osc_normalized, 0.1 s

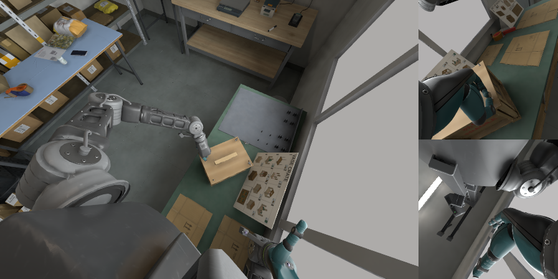R 255 -161 706, 67 20 72, -68 -23 70, 96, tips 15 -12 123, 21 106 124, 4 106 125, -13 107 122. L 329 221 206, 3 2 -100, 33 95 3, 0, tips 21 -38 105, 18 -59 108, 7 -44 67, -10 -41 59. Base. Head 45 69. Camera 200 39 1013, 26 26 -93, 71 -71 0

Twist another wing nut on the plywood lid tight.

[0.000, 0.000, 0.000, 0.000, 0.000, 0.000, -1.00, 0.000, 0.000, 0.000, 0.000, 0.000, 0.000, 0.000, 0.000, 0.000, 0.000, 0.000, 0.000, -0.006, 0.000, 0.000, 0.008, -0.001, -0.350, 1.00, 0.000, 0.000, 0.000, 0.000, 0.000, 0.000, -0.006, 0.000, 0.005, 0.000, 0.000, 0.000, 0.000, 0.000, 0.000, 0.000, 0.000]
